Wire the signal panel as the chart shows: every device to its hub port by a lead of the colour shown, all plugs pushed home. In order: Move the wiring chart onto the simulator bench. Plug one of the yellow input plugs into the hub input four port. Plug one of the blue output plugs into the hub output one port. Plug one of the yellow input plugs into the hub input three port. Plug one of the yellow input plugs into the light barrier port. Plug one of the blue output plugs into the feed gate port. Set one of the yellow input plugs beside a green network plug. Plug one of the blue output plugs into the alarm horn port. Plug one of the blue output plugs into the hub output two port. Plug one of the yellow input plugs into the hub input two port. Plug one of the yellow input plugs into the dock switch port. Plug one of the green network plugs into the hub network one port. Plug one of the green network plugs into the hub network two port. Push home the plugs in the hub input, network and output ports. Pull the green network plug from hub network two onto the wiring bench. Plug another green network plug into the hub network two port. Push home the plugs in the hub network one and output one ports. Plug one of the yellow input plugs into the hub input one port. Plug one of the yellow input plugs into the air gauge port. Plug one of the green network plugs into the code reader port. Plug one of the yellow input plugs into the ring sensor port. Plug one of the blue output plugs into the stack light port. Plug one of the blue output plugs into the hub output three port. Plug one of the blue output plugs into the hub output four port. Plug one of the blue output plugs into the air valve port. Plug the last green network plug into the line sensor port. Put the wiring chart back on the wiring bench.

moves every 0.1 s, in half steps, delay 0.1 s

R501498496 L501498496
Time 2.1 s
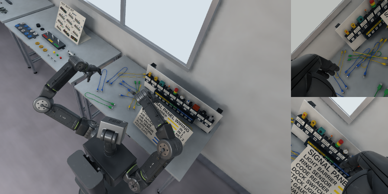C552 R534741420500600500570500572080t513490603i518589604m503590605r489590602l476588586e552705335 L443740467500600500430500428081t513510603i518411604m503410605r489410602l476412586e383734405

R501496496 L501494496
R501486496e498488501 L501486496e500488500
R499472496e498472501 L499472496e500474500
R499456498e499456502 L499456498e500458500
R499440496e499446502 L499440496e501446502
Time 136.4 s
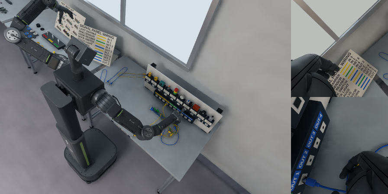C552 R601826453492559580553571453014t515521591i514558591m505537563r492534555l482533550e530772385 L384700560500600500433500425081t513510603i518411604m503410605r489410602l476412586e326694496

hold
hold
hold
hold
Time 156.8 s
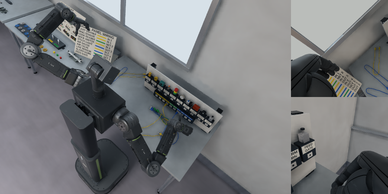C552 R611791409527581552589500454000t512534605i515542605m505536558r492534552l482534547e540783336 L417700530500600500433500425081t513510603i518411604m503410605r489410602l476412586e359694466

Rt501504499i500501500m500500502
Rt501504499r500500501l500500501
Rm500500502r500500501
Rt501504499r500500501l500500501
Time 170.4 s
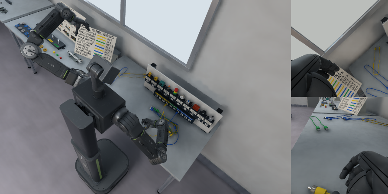C552 R535840434445581479465500594013t514521591i514558591m505536562r492534556l482533550e552784353 L417700531500600500433500425081t513510603i518411604m503410605r489410602l476412586e359694466

R481504487504494502500
R463510479508488503500
R456518475508486503500
R462524478508488503500
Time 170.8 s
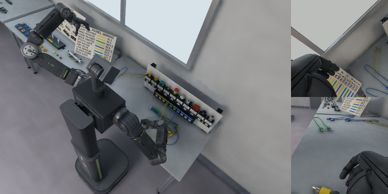C552 R532841432445581479462497592013t514521591i514558591m505536562r492534556l482533550e551785352 L417700531500600500433500425081t513510603i518411604m503410605r489410602l476412586e359694466

R473528484
R484530490
R490528495
R495524497
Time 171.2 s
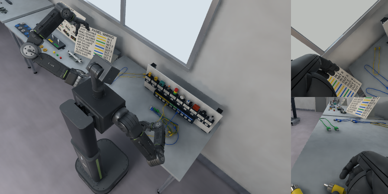C552 R528845430445581479458494591013t514521591i514558591m505536562r492534556l482533550e549786351 L417700531500600500433500425081t513510603i518411604m503410605r489410602l476412586e359694466

hold
hold
hold
R499502499t500503500i500498500
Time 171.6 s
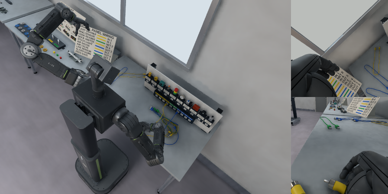C552 R528847430445581479458494590013t514521590i514558591m505536562r492534556l482533550e548787352 L417700531500600500433500425081t513510603i518411604m503410605r489410602l476412586e359694466

Rt500505500i500496500
Ri500496500
Rt499499500i500495500
Ri500495500
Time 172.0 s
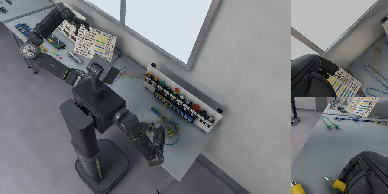C552 R528847430445581479458494590008t515525590i515554591m505536562r492534556l482533550e548787352 L417700531500600500433500425081t513510603i518411604m503410605r489410602l476412586e359694466

Rt499497500i500495500
Ri500495500
Ri500495500
Ri500495500
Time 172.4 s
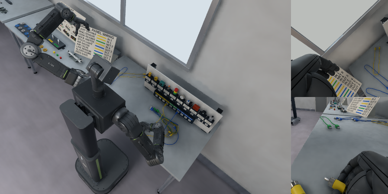C552 R527847430445581479458495590007t515523590i515548592m505536562r492534556l482533550e548787352 L417700531500600500433500425081t513510603i518411604m503410605r489410602l476412586e359694466

Rt499501500i500499499
Rt500506499i501495497m500500499r500500498l500500499
Rt501510497i502492494m500500497l501500498
Rt501510496i502490494r500500497
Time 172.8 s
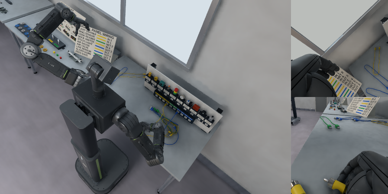C552 R528847430445581479458495590004t515524590i516546591m505536562r492534555l482533549e548787352 L417700531500600500433500425081t513510603i518411604m503410605r489410602l476412586e359694466

Rt500507498i501492497m500500497l501500498
Rt500505498i500493497m500500497r500500498l500500498
Rt500506498i501492496r500500498l500500498
Rt500504499i502493497m500500497r500500498l500500498
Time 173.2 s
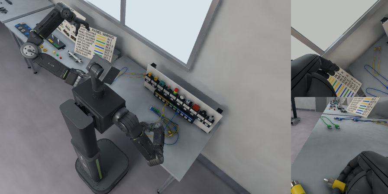C552 R528847430445581479458494590003t515526590i515547592m505536558r492534552l482533547e548787352 L417700531500600500433500425081t513510603i518411604m503410605r489410602l476412586e359694466

Ri501493497r500500498
Rm500500497r500500498l500501498
Rt500505498m500501498r500500498
Rt500506498i502491496
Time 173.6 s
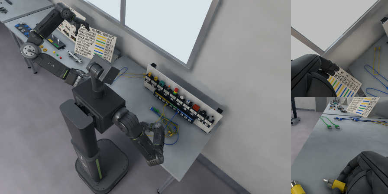C552 R528847430445581479458494591003t515526590i515547593m505536554r492534550l482534545e548787352 L417700531500600500433500425081t513510603i518411604m503410605r489410602l476412586e359694466

Rt500505498i502492496m500501499r499501499l500501499
hold
hold
Rr500501499
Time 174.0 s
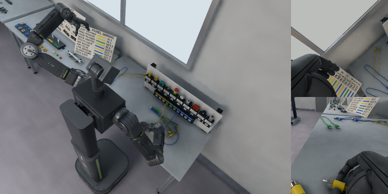C552 R528847430445581479458494591004t515526590i517547593m505538553r491534548l482535544e548787352 L417700531500600500433500425081t513510603i518411604m503410605r489410602l476412586e359694466

hold
hold
hold
hold
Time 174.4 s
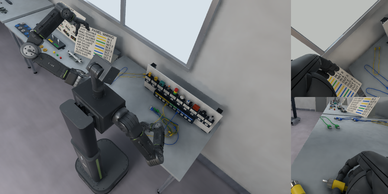C552 R528847430445581479458494591004t515526590i517547593m505538553r492535548l482535543e548787352 L417700531500600500433500425081t513510603i518411604m503410605r489410602l476412586e359694466

hold
hold
hold
hold
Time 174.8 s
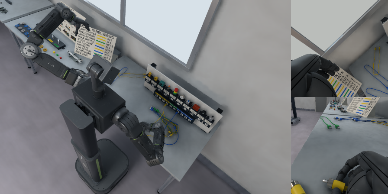C552 R528847430445581479458494591004t515526590i517547593m505538553r492535548l482535543e548787352 L417700531500600500433500425081t513510603i518411604m503410605r489410602l476412586e359694466

R501484499
R504464502
R521432511499502501500
R536410519499504501500
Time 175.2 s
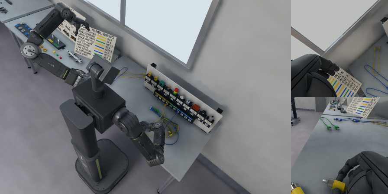C552 R528844430445581479458495591004t515526590i517547593m505538553r492535548l482535543e549787351 L417700531500600500433500425081t513510603i518411604m503410605r489410602l476412586e359694466

R547410526493514507500t501506498i500491495r500501499
R551424524489526512500t501508497i500490494
R551440524485538516500t501509496i501489493
R554448525483542520500t501508496i502490494l500500499
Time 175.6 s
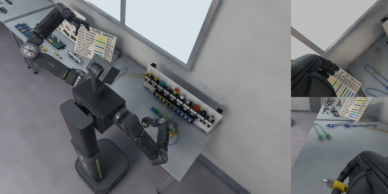C552 R534832434441578481465497594004t515526591i515547593m505538553r492536547l482535543e553783351 L417700531500600500433500425081t513510603i518411604m503410605r489410602l476412586e359694466

R554452525483544523500t501506498i501492496m500500499
R554454525486544523500i499492495
R554454525486544523500
R554454525487546525500
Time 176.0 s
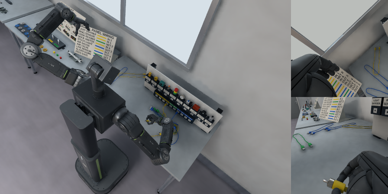C552 R542824438429570489488503599004t515525591i515547593m506538552r492536547l482535542e555780351 L417700531500600500433500425081t513510603i518411604m503410605r489410602l476412586e359694466

R554454525488546526500
R554452525491546526500
R554452525493544528500
R554452525494544527500
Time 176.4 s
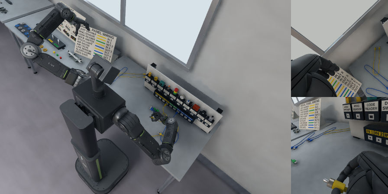C552 R550817442419559504511509599004t515525591i515547593m506538552r492536547l482535542e556778350 L417700531500600500433500425081t513510603i518411604m503410605r489410602l476412586e359694466

R554452525495544528500
R554452525498544528500e505486490
R554452525501544528500
R552452523504544529500t501507497
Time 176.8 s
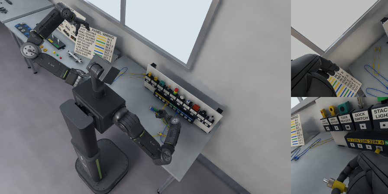C552 R559809447414547521531514594004t515525591i515547593m506538552r492536547l482535542e557777349 L417700531500600500433500425081t513510603i518411604m503410605r489410602l476412586e359694466

R551450522504544529500
R547446520507544529500t501508496i502491494
R540440518508540527500t500509496i502489494
R536432516511536525500t500508497i502491495
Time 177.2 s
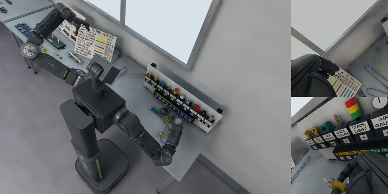C552 R567801451416534542549518585003t515526590i515546593m506538552r492536547l482535542e557775348 L417700531500600500433500425081t513510603i518411604m503410605r489410602l476412586e359694466

R528420513513524523500t501509496i502489494
R522410510514514519500t502506498i500492496
R514400507515506516500t502507497i501491495
R508396503516502515500t501508497i502490494
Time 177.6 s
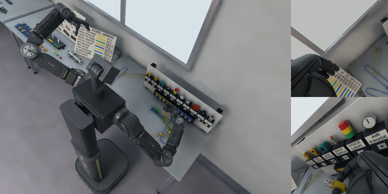C552 R571789454419521554558520579004t515526590i516547594m506538552r492536547l482535542e557774346 L417700531500600500433500425081t513510603i518411604m503410605r489410602l476412586e359694466

R503394500516500515500t501510496i502489493e513476494
R500392497515500514500t501511495i503488492
R497390497513500512500t501512494i503487491
R499382499511500509500i503486491
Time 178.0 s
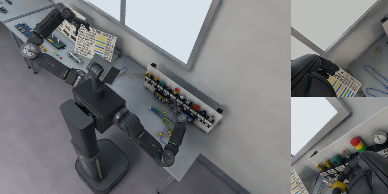C552 R572773454418511556557518580003t515526590i515546593m506538552r492536547l482535542e559770345 L417700531500600500433500425081t513510603i518411604m503410605r489410602l476412586e359694466

R499374499508500506500
R499366499t502512495
R497362497
R497360497501500501500
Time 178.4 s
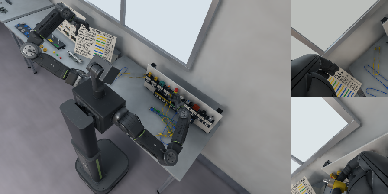C552 R572754454418506556556517581003t514526590i516546593m506538552r492536547l482535542e563764344 L417700531500600500433500425081t513510603i518411604m503410605r489410602l476412586e359694466

R497360497e529434506
R497358497e528438510
R497358497e528444520
R497360497e527454527
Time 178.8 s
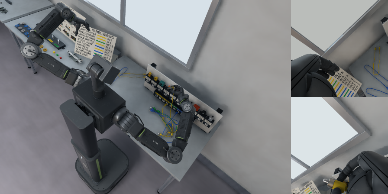C552 R572732454417506556556517581003t514526590i516546593m506538552r492536547l482535542e567754345 L417700531500600500433500425081t513510603i518411604m503410605r489410602l476412586e359694466

R499370499e526464536
R499384499e523470535
R499396499
R497404497
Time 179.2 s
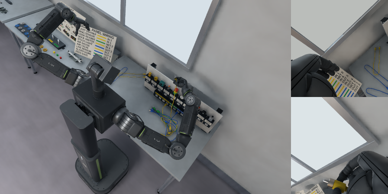C552 R572713454417506556556517581003t514526590i516546593m506538552r492536547l482535542e571748350 L417700531500600500433500425081t513510603i518411604m503410605r489410602l476412586e359694466

R497408497
R497408497
R497408497
R497408497
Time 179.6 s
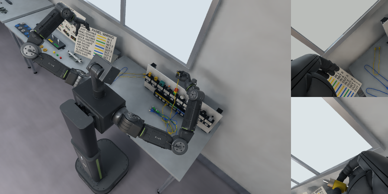C552 R572699454417506556556517581003t514526590i516546593m506538552r492536547l482535542e574744356 L417700531500600500433500425081t513510603i518411604m503410605r489410602l476412586e359694466

R497408497
R496410498
R496410498
R496410498
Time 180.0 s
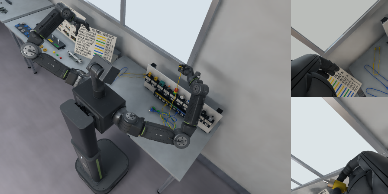C552 R572686454417505556556517581003t514526590i516546593m506538552r492536547l482535542e577739364 L417700531500600500433500425081t513510603i518411604m503410605r489410602l476412586e359694466

R499408499
R497410497
R497422497e502442533
R496436498e498450513
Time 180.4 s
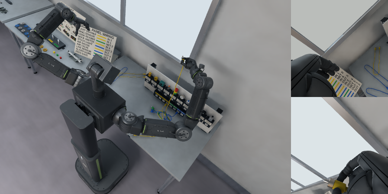C552 R572672454417506556556517581003t514526590i516546593m506538552r492536547l482535542e579731372 L417700531500600500433500425081t513510603i518411604m503410605r489410602l476412586e359694466

R497458497
hold
hold
hold
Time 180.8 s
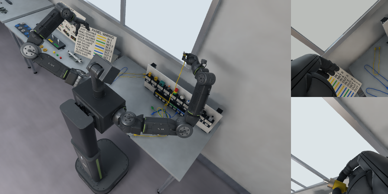C552 R572666454417505556556517581003t514526590i516546593m506538552r492536547l482535542e579725374 L417700531500600500433500425081t513510603i518411604m503410605r489410602l476412586e359694466

hold
hold
hold
hold
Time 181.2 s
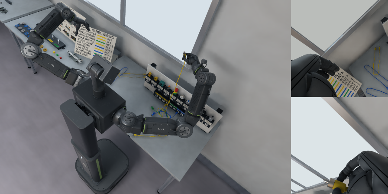C552 R572666454417505556556517581003t514526590i516546593m506538552r492536547l482535542e579725374 L417700531500600500433500425081t513510603i518411604m503410605r489410602l476412586e359694466

hold
R496498496
hold
hold
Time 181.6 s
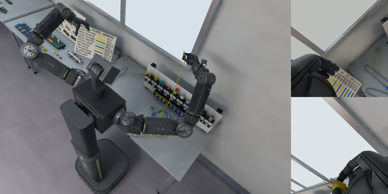C552 R572666454418505556556517581003t514526590i516546593m506538552r492536547l482535542e579725374 L417700531500600500433500425081t513510603i518411604m503410605r489410602l476412586e359694466

hold
hold
hold
hold
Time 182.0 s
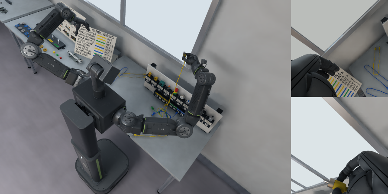C552 R572666454418505556556517581003t514526590i516546593m506538552r492536547l482535542e579725374 L417700531500600500433500425081t513510603i518411604m503410605r489410602l476412586e359694466

hold
hold
hold
hold
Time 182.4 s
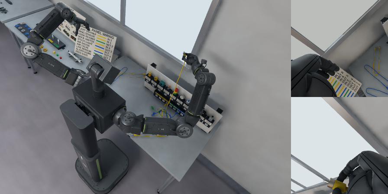C552 R572666454418505556556517581003t514526590i516546593m506538552r492536547l482535542e579725374 L417700531500600500433500425081t513510603i518411604m503410605r489410602l476412586e359694466

hold
hold
hold
hold
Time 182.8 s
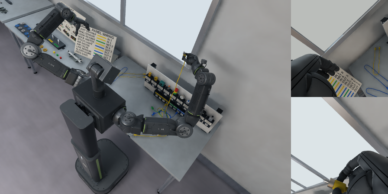C552 R572666454418505556556517581003t514526590i516546593m506538552r492536547l482535542e579725374 L417700531500600500433500425081t513510603i518411604m503410605r489410602l476412586e359694466

hold
hold
hold
hold
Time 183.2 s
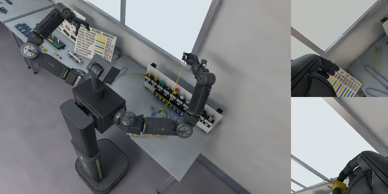C552 R572666454417505556556517581003t514526590i516546593m506538552r492536547l482535542e579725374 L417700531500600500433500425081t513510603i518411604m503410605r489410602l476412586e359694466

hold
hold
hold
hold
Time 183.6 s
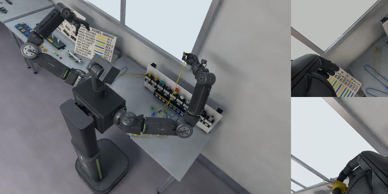C552 R572666454418505556556517581003t514526590i516546593m506538552r492536547l482535542e579725374 L417700531500600500433500425081t513510603i518411604m503410605r489410602l476412586e359694466

hold
hold
hold
hold
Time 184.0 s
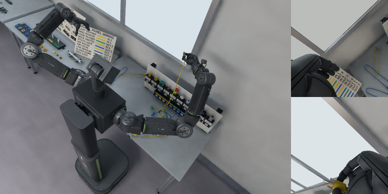C552 R572666454418505556556517581003t514526590i516546593m506538552r492536547l482535542e579725374 L417700531500600500433500425081t513510603i518411604m503410605r489410602l476412586e359694466

R499464499e497468508
R497430500e491436514
R496398498e484408525
R495388497e477398525
